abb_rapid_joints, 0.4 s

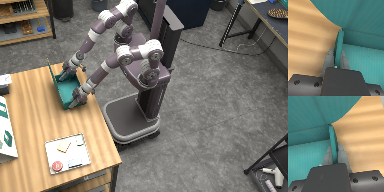R joints -13 -9 96 56 -115 11 126, 523 -119 843, 66 -2 -75, -2 -100 0, 12. L joints -14 1 85 61 -132 11 142, 533 101 835, 65 -2 -76, -3 -100 0, 13. Torso joints 656. Base. Camera 768 1115 2400, -36 -47 -81, -88 45 13
T_ROB_R: MoveAbsJ [-13.3,-9.0,96.5,56.4,-114.7,10.9,126.0], vmax, fine, tool0;
T_ROB_R: g_MoveTo 12.3;
T_ROB_L: MoveAbsJ [-14.2,1.0,85.2,61.1,-131.6,10.7,141.5], vmax, fine, tool0;
T_ROB_L: g_MoveTo 13.1;
Set_torso [656.0];
Set_base [0.0,0.0,0.0];

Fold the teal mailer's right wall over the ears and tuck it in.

T_ROB_R: MoveAbsJ [-13.0,-6.1,96.1,55.1,-120.6,10.8,132.1], vmax, fine, tool0;
T_ROB_R: g_MoveTo 9.7;
T_ROB_L: MoveAbsJ [-14.5,0.3,88.4,58.2,-133.2,11.9,143.2], vmax, fine, tool0;
T_ROB_L: g_MoveTo 4.0;
Set_base [0.0,0.1,0.0];
